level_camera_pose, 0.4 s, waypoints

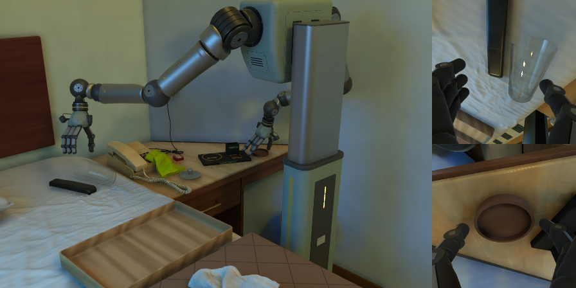R 220 784 2095, -17 97 18, -78 -2 -63, 99, tips 0 -59 145, 23 103 129, 0 57 147, -23 101 131. L -529 594 1609, -1 95 -30, 41 28 87, 102, tips 0 61 145, 23 -60 146, 0 -59 147, -23 -59 147. Base. Camera 809, 0 34 94, 100 1 0
R555696774483597518422498437099t500500500i500500500m500500500r500500500 L368649652499595470541528587102t500500500i500500500m500500500r500500500 B500500500

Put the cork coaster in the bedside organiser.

R555698774482597519422498437100t500499501r500502498 L368649652499595470541528587103i500500501
